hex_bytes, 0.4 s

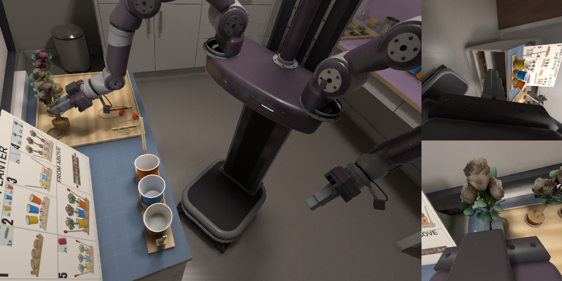R -428 619 614, -83 46 -32, -36 0 93, 7. L 376 581 315, -65 70 -29, -74 -67 4, 0. Base. Camera 762, 11 75 66, 99 -15 0

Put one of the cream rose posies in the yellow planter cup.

97D3FA5DC7D58077C4EE78037FC7FF800800800FFF800800800
